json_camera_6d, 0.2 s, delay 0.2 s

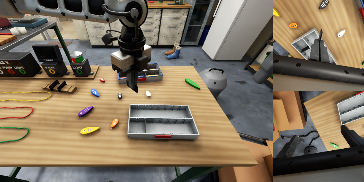R 308 -21 215, 0 71 71, -98 -13 13, 110. L -12 -24 382, 0 71 70, 71 -49 50, 1. Base. Head 6 45. Camera 1224, 0 -71 -70
{"right": {"position": [0.308, -0.021, 0.215], "rotation": [-0.183, 0.694, -0.697, -0.983, -0.129, 0.129], "gripper": 0.110}, "left": {"position": [-0.012, -0.024, 0.382], "rotation": [-0.700, -0.502, 0.508, 0.715, -0.488, 0.501], "gripper": 0.001}, "base": [0.000, 0.000, 0.000], "head": [0.107, 0.779]}

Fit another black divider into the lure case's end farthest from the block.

{"right": {"position": [0.308, -0.021, 0.216], "rotation": [-0.183, 0.694, -0.697, -0.983, -0.130, 0.129], "gripper": 0.110}, "left": {"position": [0.090, -0.001, 0.361], "rotation": [-0.252, -0.679, 0.690, 0.968, -0.179, 0.178], "gripper": 0.000}, "base": [0.000, 0.000, 0.000], "head": [0.105, 0.778]}
